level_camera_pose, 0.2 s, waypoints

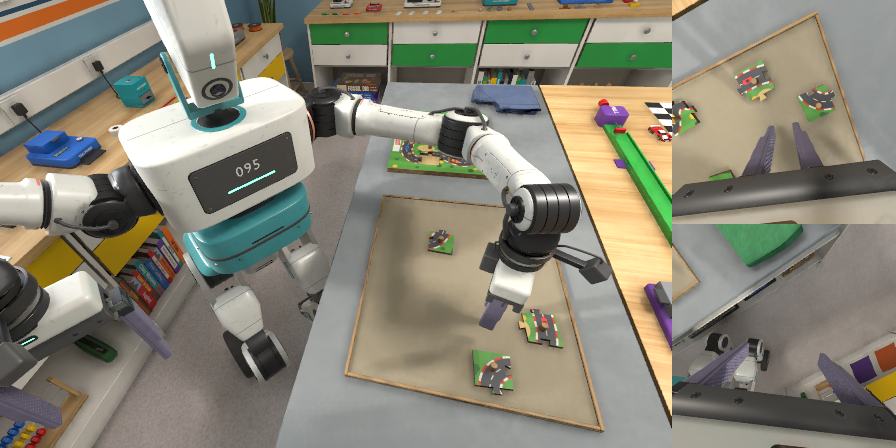R -334 433 162, 0 100 0, -80 0 -60, 128. L 233 563 307, -1 100 1, -49 0 -87, 32. Base. Camera 628, -6 71 70, 100 8 0
R417608290500600500420500440128 L558641327499600501451500413032 B500500500

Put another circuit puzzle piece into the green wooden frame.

L556643309500600500478500402032
